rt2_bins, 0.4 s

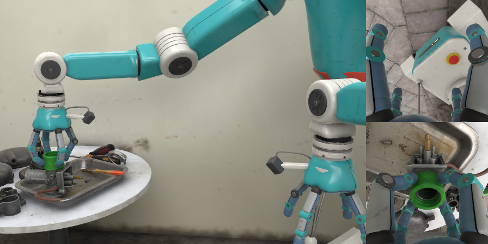R 538 -593 90, 4 -3 -100, 100 1 4, 41, tips 0 -27 122, 27 0 122, 0 27 122, -27 0 122. L 288 -40 67, 0 1 -100, 0 -100 -1, 126, tips 0 73 123, 73 0 123, 0 -73 123, -73 0 123. Camera 831 262 396, -60 -76 -25, -78 62 0

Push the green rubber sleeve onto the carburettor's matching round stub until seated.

0 128 128 127 128 128 128 153 128 116 131 142 128 132 128 143 132 114 128 132 128 128 128 128 128 128 0 128 128 128 128 128 128 128 128 128 128 128 128
